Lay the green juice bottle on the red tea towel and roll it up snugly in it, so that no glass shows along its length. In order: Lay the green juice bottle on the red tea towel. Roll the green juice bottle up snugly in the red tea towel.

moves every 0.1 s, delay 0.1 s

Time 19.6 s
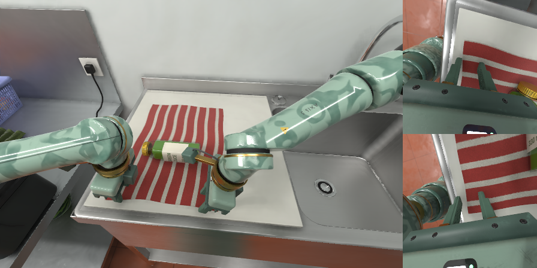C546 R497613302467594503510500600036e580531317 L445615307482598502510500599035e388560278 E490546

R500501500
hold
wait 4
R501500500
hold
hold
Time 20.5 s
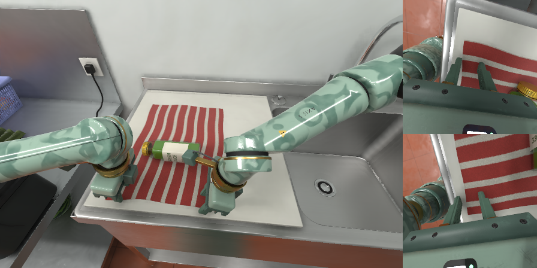C546 R497615302467594503510500600036e580532317 L445615307483598502510500599035e388560278 E490546

hold
R499502500500501501500 L499503498
R498507503 L499508495
R499508503 L499509494500499500500
R499505502 L499506497
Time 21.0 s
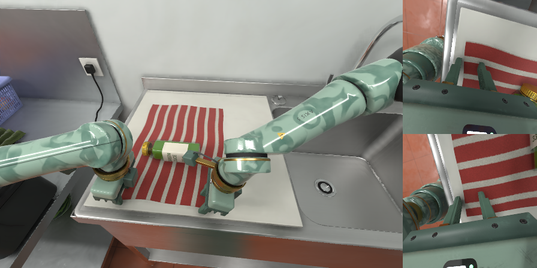C546 R497616303466594503510500599035e580533317 L444617306483598502510500599035e387561277 E490546

R500504501500500500500 L499503499500500500500
R500503501
hold
R501502501
hold
hold
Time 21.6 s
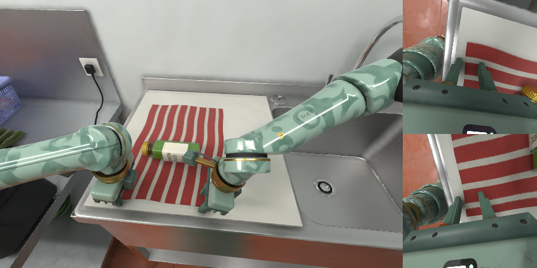C546 R497616303466594504510500599035e580534318 L444617306483599503510499600035e387562277 E490546

R500502500
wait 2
R500502501500500500492 L500502500499500500492
R500502503 L500502502
R501502503499500500491 L500502503499500500493
R501502504 L500502504
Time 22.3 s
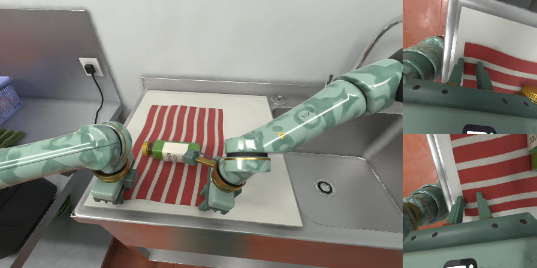C546 R497616304465594504510500599019e580534317 L444617306483599502510499600020e387562277 E490546

R501502504500501500494 L500502504500500501492
R501502505 L500502505
R501502505499500499494 L500502504500500500494
R501502505499500499494 L500502505500500500494
R500502504500500500500 L500502504
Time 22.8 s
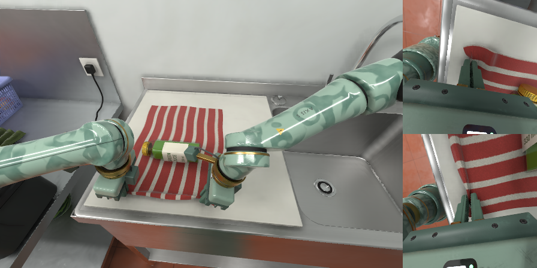C546 R497616306466594503510500599007e581533317 L445617308483599502510499600003e388562278 E490546

L500502503
hold
R501502501
hold
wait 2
R501495502 L500496504
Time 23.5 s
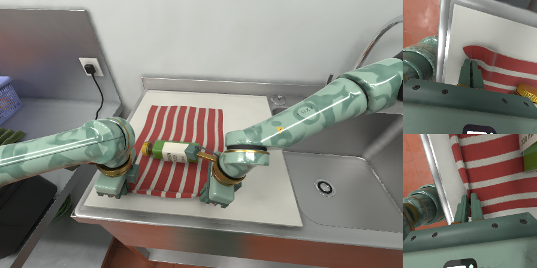C546 R497616307465594504510500599007e581533317 L445617309483598502510499600003e388562278 E490546

R501488505 L501489508
R501479509 L502479513
R501472512500500499500 L502473517499501500500
R502471517 L503471521
R502472521 L503472523500500500500
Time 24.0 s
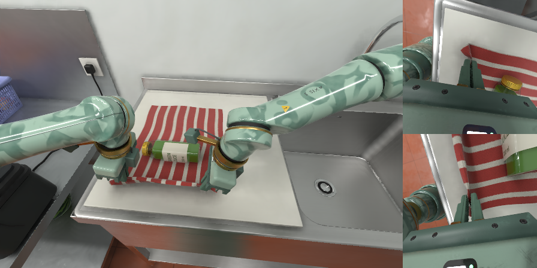C546 R498606311466594503510500599007e584528315 L445608316483598501510501599003e390556281 E490546

R503475525 L503474525
R503478527 L503477527
R503484530 L503482530
R503490533e500496499 L503488532e519499511
R503497534e498499501 L504496534
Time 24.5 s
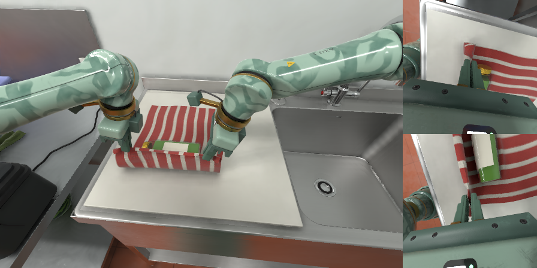C546 R500595327466594503511500599007e587522313 L447596331483598501510501599003e397547287 E490546

R503504533 L504504534
R503510533 L503510534
R503513533 L503513533
R504515531 L503516531
R503516528 L503518528501500500500
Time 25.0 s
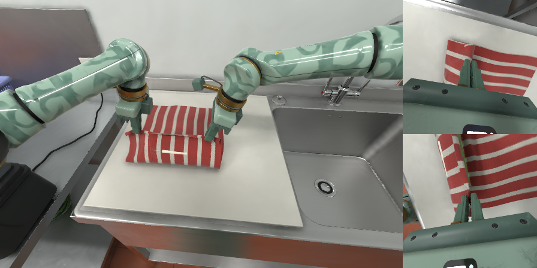C546 R501599345467594503510501599007e584525314 L449599350483598501510501599003e411551293 E490546

R502513521 L503515521
R502509512 L501511512
R501504505 L500505505
hold
L500500500
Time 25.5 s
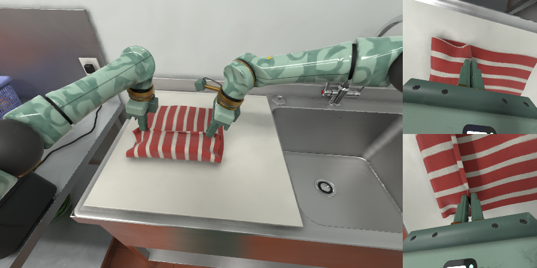C546 R502604353467594503510500599007e581530316 L450605358483598501510500599003e421554296 E490546

hold
R500500500500500501519 L500500500500500500523
hold
hold
R500499499
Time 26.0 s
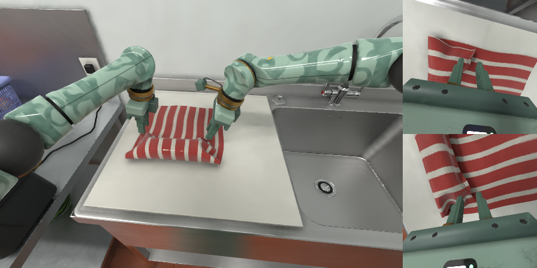C546 R502604353466594503510501599026e581530316 L450605358483598502510500599026e421554296 E490546

R500497499 L500498499
R500487499 L499492499
R497478498500500500520 L498484498500500500505
R485479495500499499500 L494475493
R471485491500499498540 L489469485500500500512
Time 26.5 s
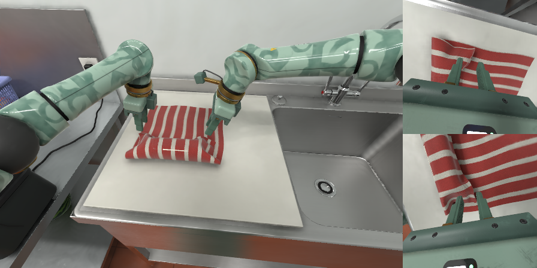C546 R501598353466594503511500599043e582528316 L449600358483598502510500599031e420553296 E490546

R460491489500500498528 L482472472
R455496488500500498534 L478477461500500500512
R456500487500500498500e458494505 L476480455
R460504488500500498500e460497503 L477481454499500500511
R473517491e473509503 L478481454
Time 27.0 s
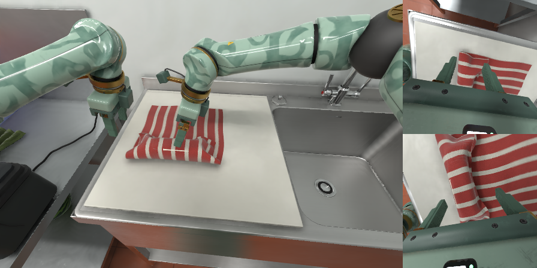C546 R479596347470595503510500600102e564524319 L439587340482598503510499599065e400545289 E490546

R487530495 L479482457499500500505
R496530497 L483486467
R499525497 L489491477
R500514498 L495495488
L498498496
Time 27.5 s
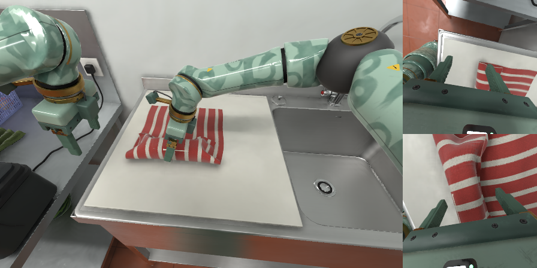C546 R473609344470595502510500600102e555531321 L430580322483598503511499599070e383537277 E490546

hold
R501499500500500500460
R500499499500500500460
R500499499500500500460
R500500500501500500487
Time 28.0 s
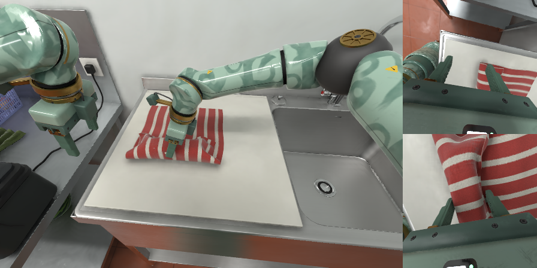C546 R473609344470595503510500600056e555532321 L430580322482598502510500599070e383536276 E490546

R501500500
hold
hold
hold
R500498497493500500500
R500496494485500500500
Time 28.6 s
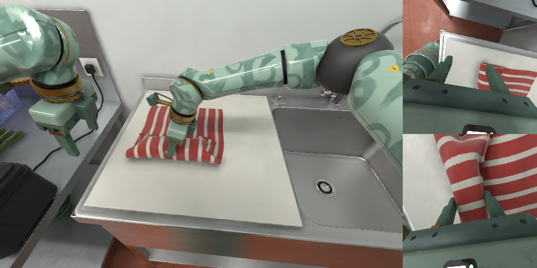C546 R473609344470595502510501600056e555532321 L430580322482598502510500599070e383536276 E490546

R499495491480500501500
R498495488478500502500
R498495487478500503500
R498496487477500503500
R498497487477500503500
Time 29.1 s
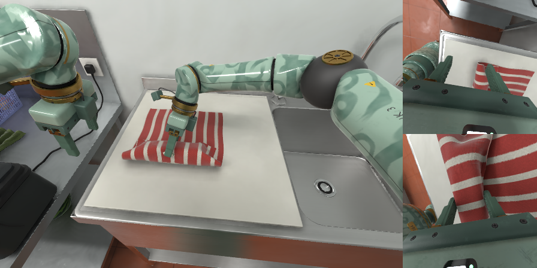C546 R473608339468588465509539591056e551539321 L430580322482598502510500599070e383536276 E490546

R498498487477500502500
R498500489480500502500
R499502491484500502500
R500502494491500501500
R500501497497500500500
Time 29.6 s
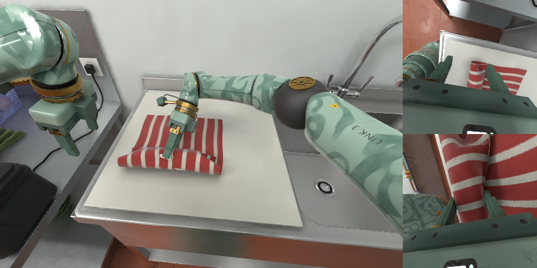C546 R472608333464568436507570571056e542550319 L430580322482598502510500599070e383536276 E490546

hold
hold
hold
R500501499500500500510
R500500499500500500509
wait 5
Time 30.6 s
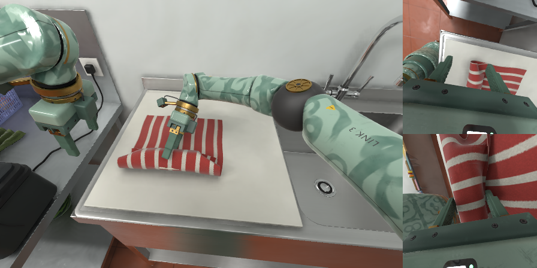C546 R472609333465568435507571570065e541551319 L430580322482598502510500599070e383536276 E490546

hold
R500500499505500499507
R500499498513500498500
R500499497522501498516
R500499498528501497500
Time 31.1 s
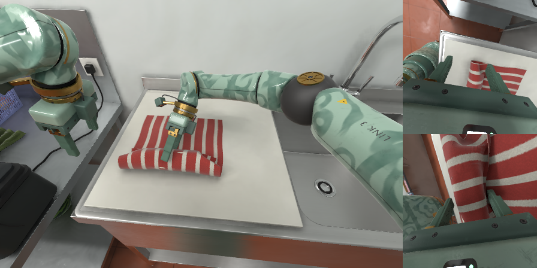C546 R472609332466577445508560579082e545548320 L430580322483598502510500599070e383536276 E490546

R500499499529500497500
R500499498530500497500
R501500498530500497500
R501500498530500496500
R500500498530500496503
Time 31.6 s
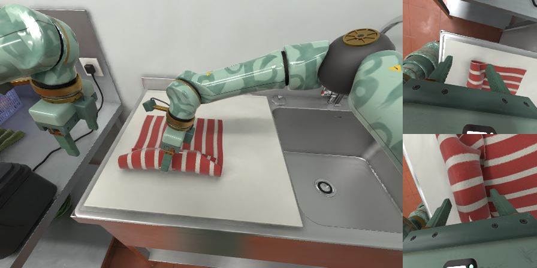C546 R472609333471595496510508599082e555532321 L430580322482598502510500599070e383536276 E490546

R500500499530500496500
R501500499530500497488
R501500500531501497500
R501499501529501497493
R500499501525500497500
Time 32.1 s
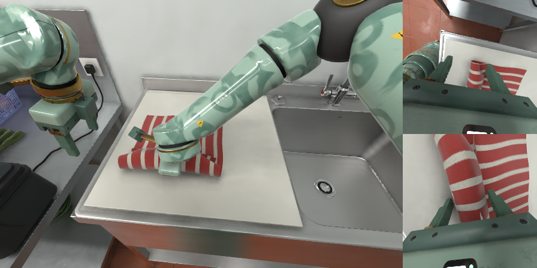C546 R472609332476584549508452587066e543516316 L430580322482598502510500599070e383536276 E490546

R499499500518500498486
hold
hold
hold
R500499500496500501500
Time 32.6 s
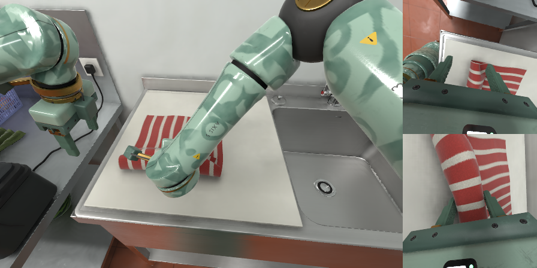C546 R471608332477573565507435575056e531515312 L430580322482598502510500599070e383536276 E490546

R500498500489500502500
R500499500481501502500
R500499499476500502500
R500499498475500503500
R499500499475500504500
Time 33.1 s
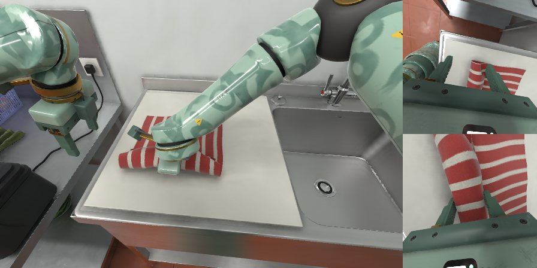C546 R472608332476589540509461592056e542516316 L430580322482598502510500599070e383536276 E490546

R499500499474500504500
R499500499474500504500
R499498500475500504500
R499497500475500503500
R500497499474500503500
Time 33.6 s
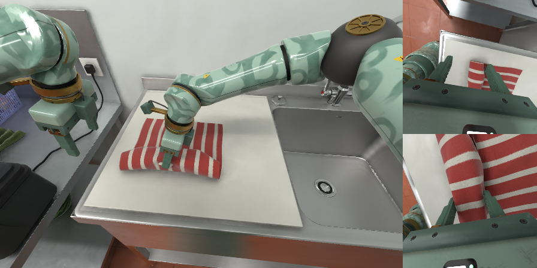C546 R472609333470595493510510599056e554527320 L430580322482598502510500599070e383536276 E490546

R500497498474500503500
R500498498474500503500
R500499499474500503500
R499501499475500502500
R499503498479500502500
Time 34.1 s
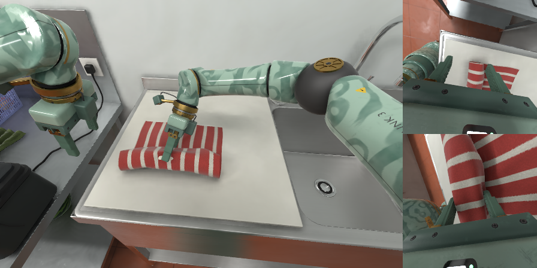C546 R472608333465579449509557582056e550542321 L430580322482598502510500599070e383536276 E490546

R499503497485500501500
R500502497493499500500
hold
hold
hold
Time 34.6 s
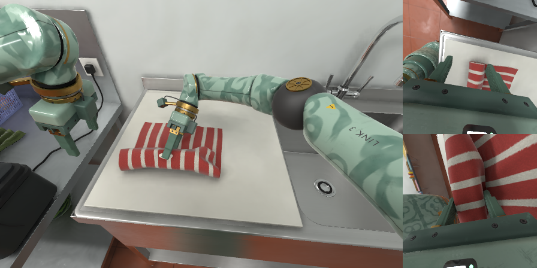C546 R472609333464567436507571570056e541550319 L430580322482598502510500599070e383536276 E490546

hold
hold
R500500499500500500510
R500499499500500500509
hold
hold
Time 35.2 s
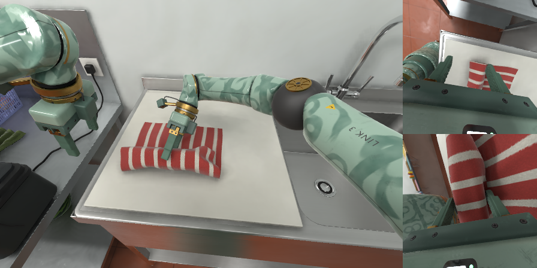C546 R472609332464568436507571570065e541550319 L430580322482598502510500599070e383536276 E490546

R500499499503500499507
R501499498512500498500
R501498498521500498510
R501497498526500497500
R501499499529500497500
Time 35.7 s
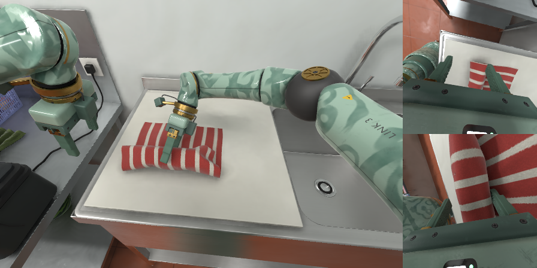C546 R472609332466578448508558581082e548544320 L430580322483598502510500599070e383536276 E490546

R500500499530500497500
R500499499531500497500
R500499498531500496500
R500500498530500496503
R501500498530500497500
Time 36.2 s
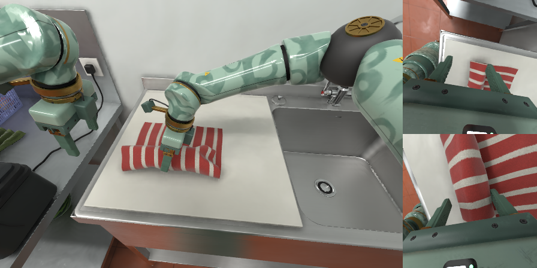C546 R472608332471596500510503599082e553526320 L430580322482598502510500599070e383536276 E490546

R501500499530501497487
R501500500530501496500
R500500499529500496490
R500499501526500498500
R500499500520500499490
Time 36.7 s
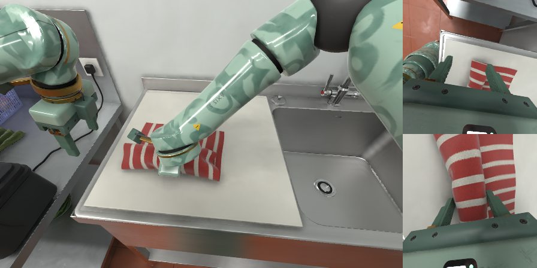C546 R472608332477583551508449586066e537512313 L430580322482598502510500599070e383536276 E490546

R500499500510501499490
R500499500503501500495
hold
R500499500497500500500
R499499500490500501500
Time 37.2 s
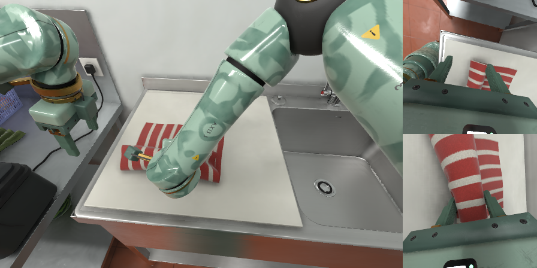C546 R472608332477572565507434575056e528512310 L430580322482598502510500599070e383536276 E490546

R499498500483500502500
R500498499477500502500e531500509
R500499499474500503500
R499500499474500504500
R499500499475500504500
